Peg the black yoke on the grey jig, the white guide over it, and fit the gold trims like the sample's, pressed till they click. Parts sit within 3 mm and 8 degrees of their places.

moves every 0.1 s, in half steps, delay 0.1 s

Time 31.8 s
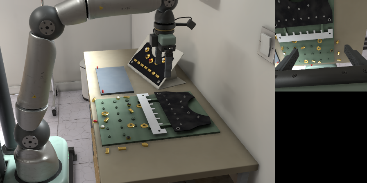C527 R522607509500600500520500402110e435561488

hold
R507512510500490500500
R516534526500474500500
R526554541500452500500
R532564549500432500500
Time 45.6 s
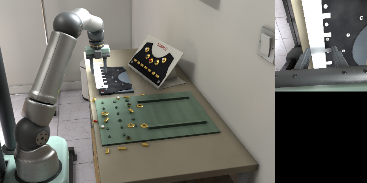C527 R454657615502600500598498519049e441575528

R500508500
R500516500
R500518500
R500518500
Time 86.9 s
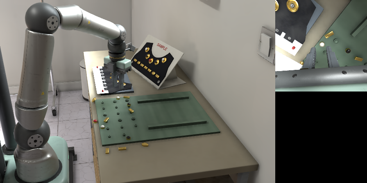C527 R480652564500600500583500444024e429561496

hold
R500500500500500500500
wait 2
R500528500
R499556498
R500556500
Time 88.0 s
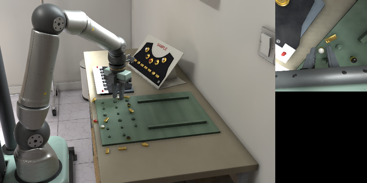C527 R480664563500600500583500444024e434562499

R500500500500500500476
hold
hold
hold
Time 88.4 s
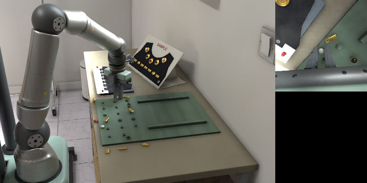C527 R480664563500600500583500444014e434562499

hold
hold
R500474504
R498446514
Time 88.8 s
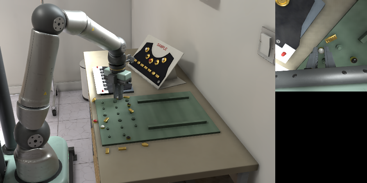C527 R480663564500600500583500444014e434562499

R496440549
R494448587
R492468610
R492484619
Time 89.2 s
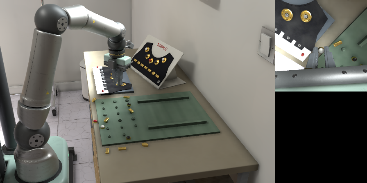C527 R479651580500600500583500444014e438565505

R492496624
R492500622
R492502622
R493504621
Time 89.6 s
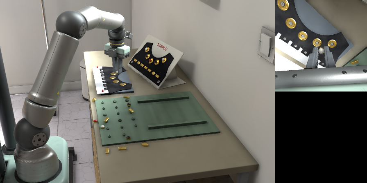C527 R477650604500600499583500444014e446572519

R493508621
R493512616
R494520591
R496526561
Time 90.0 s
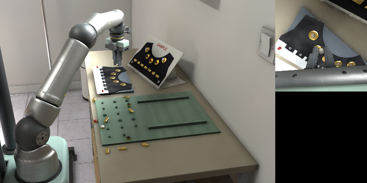C527 R475653632500600499583500444014e451592545

R498516530
R500506509
hold
hold
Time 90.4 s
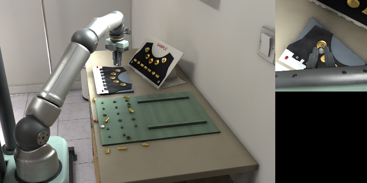C527 R475655636500600500583500444014e450596549

R502514499
R502528499
R501530502
R500520500
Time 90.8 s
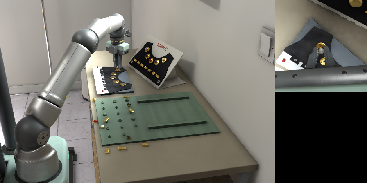C527 R475659635500600500583500444014e451596548

R500516500
R500512500
R500516500
R500522500
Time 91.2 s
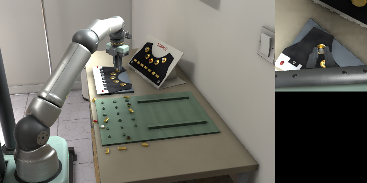C527 R475661636500600501583500444014e451596548

R500526500
R500530500
R502530499
R502528499
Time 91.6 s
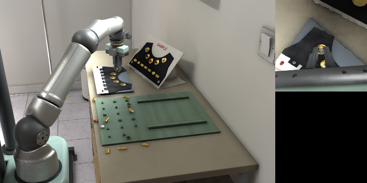C527 R475662636500600501583500444014e451596548

R502518499
R502508499
R502500499
R502494499
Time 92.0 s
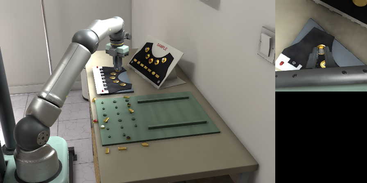C527 R475662636500600500583500444014e451596548

R502492499
hold
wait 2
R502500499
R503504501500500500510
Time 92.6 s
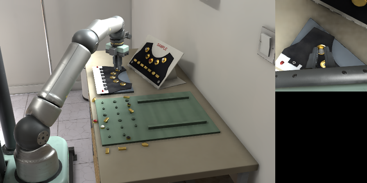C527 R475661635500600500583500444014e451596548

R503502501500500500507
R500500500
hold
R500496500
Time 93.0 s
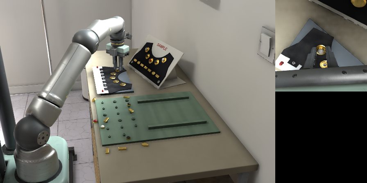C527 R475661635500600500583500444021e451596548

R500470496
R501442484500496500503
R509432448500486500500e505454450
R519442411500478500500e510428416
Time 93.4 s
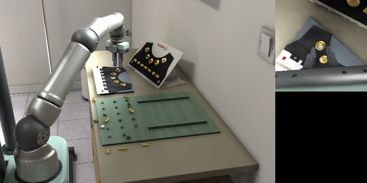C527 R476653633500600500585500447024e451591543

R524460386500474500500e504420396
R522482378498470501500
R524494373498466501500
R522498373500464500500
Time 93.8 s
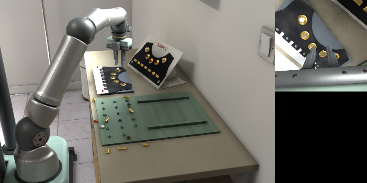C527 R481646607500600500594500466024e450574520

R524500373500464500500
R525500374498464501500
R525500374498464501500
R523502375498466501500
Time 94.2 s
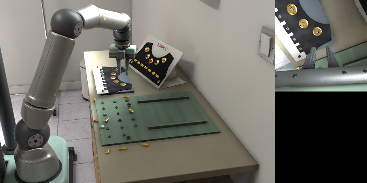C527 R486646579500600500600500493024e441565501

R525506374498470501500
R523510380500474500500
R518520405500480500500
R513526434497486499500
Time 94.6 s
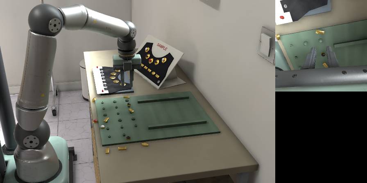C527 R491648553500600501599500514024e429560491

R507518467
R502504490500498500500
R500500500
hold
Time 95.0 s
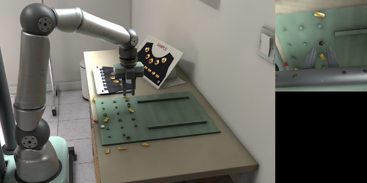C527 R492651546500600500598500519024e428560490

R500506500
R501530502
R501554502
R501552502
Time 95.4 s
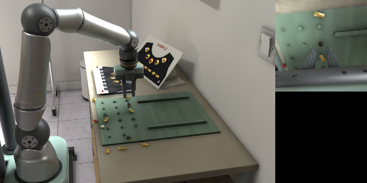C527 R492654546500600500598500519024e429560491

R500538500
R500520500
hold
R500500500
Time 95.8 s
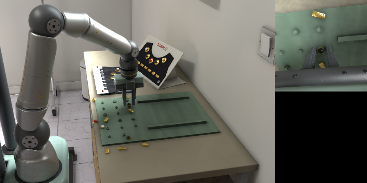C527 R492662547500600500598500519024e434561492

R500500500500500500476
hold
hold
hold
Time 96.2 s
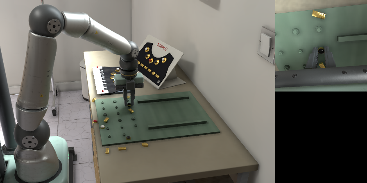C527 R492662546500600500598500519015e434561492

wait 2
R500476504
R496452513
R486446546
R477456582
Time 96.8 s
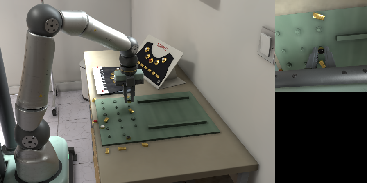C527 R491655549500600500598500519015e432561492

R472472602
R469488609
R468496612
R469500613
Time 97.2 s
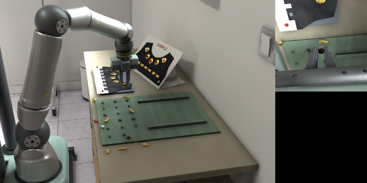C527 R485650572500600500598500519015e441565500

R471502612
R470502611
R468500612
R468502612
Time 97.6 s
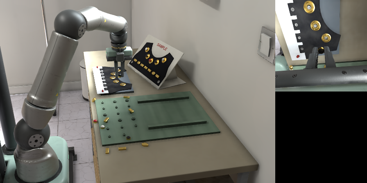C527 R479650593500600500598500519015e448570511

R470508611
R472514605
R477522582
R485526553
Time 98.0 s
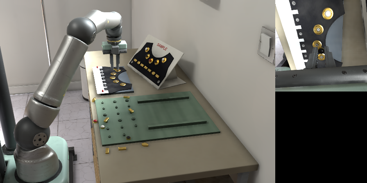C527 R472652618500600500598500519015e452582530

R493516526
hold
hold
hold
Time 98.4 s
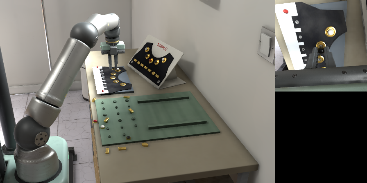C527 R470655625500600500598500519015e453586537

R500516500
R500528500
R500528500
R500518500
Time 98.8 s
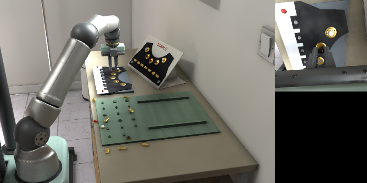C527 R470659625500600500598500519015e453587537

R500516500
R500514500
R500516500
R500520500
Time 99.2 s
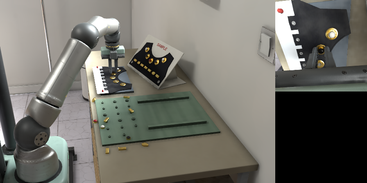C527 R470661625500600501598500519015e453587537

R500524500
R500528500
R500530500
R502526499
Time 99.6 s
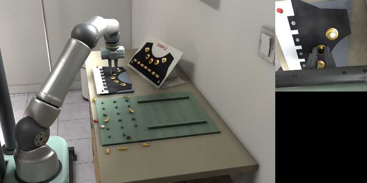C527 R470662625500600501598500519015e454587537

R502516499
R500506500
R500498500
R500492500
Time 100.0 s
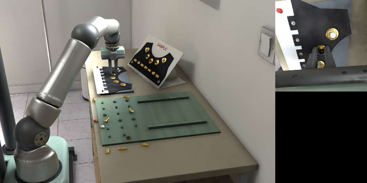C527 R470662625500600500598500519015e454587537

R500490500
hold
hold
hold
R502504499
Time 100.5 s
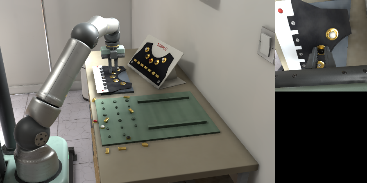C527 R470661625500600500598500519015e453587537

R502508499499500498510
R500506500499500498507
hold
hold
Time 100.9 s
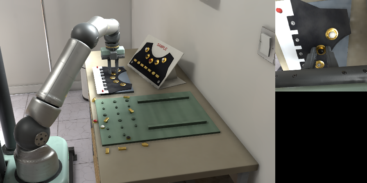C527 R470662625501600500598499519022e453587538

R500496500
R501474497
R504448487
R508440451500500500503
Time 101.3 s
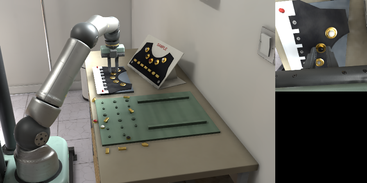C527 R471656624501600500598499519022e452585536

R515446416
R518464391
R519484386e481444404
R519494382
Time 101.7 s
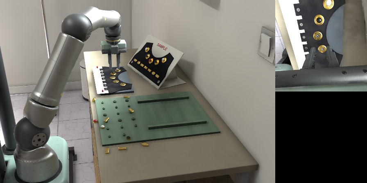C527 R474648602501600500598499519025e448572517

R521498381
R519498382
R520500383
R520500383
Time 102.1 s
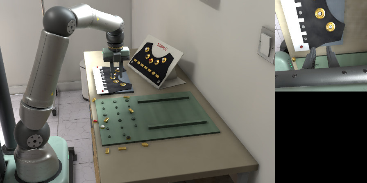C527 R478647579501600501598499519025e440565503

R519500382498500501500
R519500382
R522500382
R522500382
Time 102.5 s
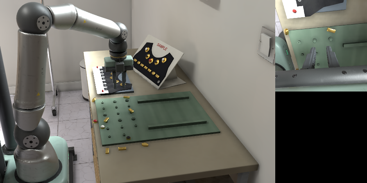C527 R483648550500600500598499519025e421559490

R519500382
R519498382
R519500382
R520502383
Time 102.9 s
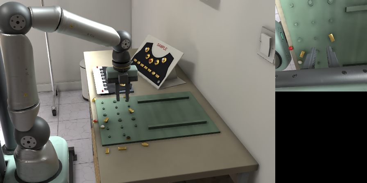C527 R487647527500600500598500519025e412559487

R520502383
R520506383
R519512389
R515520413
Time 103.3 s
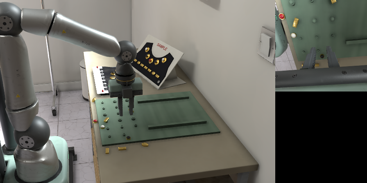C527 R491649501500600500598500519025e407559486

R510526441
R507518469
hold
hold
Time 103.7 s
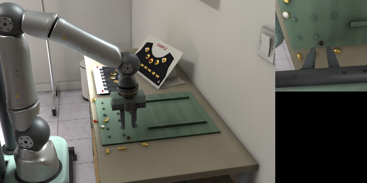C527 R493653489500600500598500519025e410559485

hold
R501528502
R501556502
R501556502
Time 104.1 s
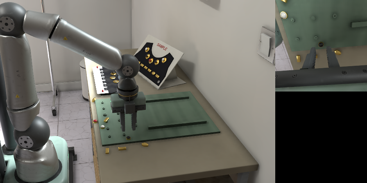C527 R493659490500600500598500519025e413559485

R498538501
R500520500
hold
R500500500
